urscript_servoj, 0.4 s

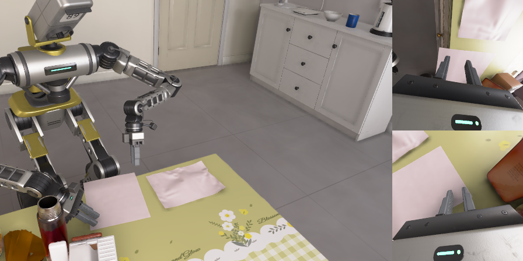R joints 33 34 -47 87 -115 45 -25, 539 -101 20, 45 59 -67, 80 -60 0, 22. L joints 49 51 -70 126 46 -75 -35, 402 138 71, 36 -20 -91, 88 -23 40, 36. Torso joints 106. Camera 1303 -390 846, -63 58 -51, 64 76 8
servoj([0.5842, 0.5954, -0.8177, 1.5211, -2.0155, 0.7920, -0.4399]) # right
rq_move(204) # right
servoj([0.8516, 0.8927, -1.2132, 2.1931, 0.8085, -1.3091, -0.6160]) # left
rq_move(171) # left
set_torso([0.106])

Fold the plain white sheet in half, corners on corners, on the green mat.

servoj([0.6111, 0.5460, -0.8387, 1.4461, -1.9792, 0.7904, -0.5099]) # right
servoj([0.6131, 1.0629, -1.2275, 2.3325, 0.4838, -0.9050, -0.5661]) # left
